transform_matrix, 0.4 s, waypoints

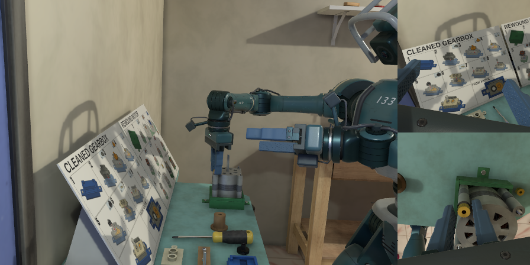R 502 -153 123, 0 0 -100, 20 -98 0, 23. L 476 220 297, 89 -45 -7, -44 -81 -38, 110. Base. Camera 670 921 453, -10 -98 -20, -99 9 4
right matrix: 0.979 0.202 -0.002 0.502 0.202 -0.979 -0.001 -0.153 -0.002 0.001 -1.000 0.123; gripper: 0.023
left matrix: -0.117 -0.443 0.889 0.476 -0.371 -0.811 -0.453 0.220 0.921 -0.383 -0.070 0.297; gripper: 0.110
base: 0.000 0.000 0.000

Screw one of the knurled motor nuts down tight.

right matrix: 0.454 0.891 0.000 0.502 0.891 -0.454 -0.003 -0.153 -0.002 0.001 -1.000 0.123
